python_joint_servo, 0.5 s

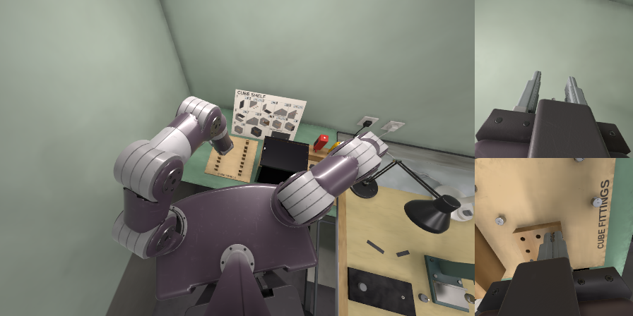R joints 66 83 26 63 0 7 48, 212 -531 863, 0 -1 -100, -91 41 -1, 5. L joints -37 41 49 80 69 -87 -99, 526 97 1243, 85 52 0, 1 0 -100, 42. Torso joints 994. Base. Camera 2 -15 1847, 41 -7 -91, -18 -98 0
right.servo_j([1.153, 1.453, 0.447, 1.098, 0.004, 0.130, 0.838])
right.gripper.move(0.005)
left.servo_j([-0.644, 0.709, 0.858, 1.403, 1.197, -1.512, -1.724])
left.gripper.move(0.042)
torso.move(0.994)
base.move(0.000, 0.000, 0.000)

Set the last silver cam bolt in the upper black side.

right.servo_j([1.134, 1.028, 0.541, 1.446, 0.002, 0.117, 0.859])
right.gripper.move(0.000)
left.servo_j([-0.643, 0.709, 0.859, 1.403, 1.196, -1.512, -1.723])
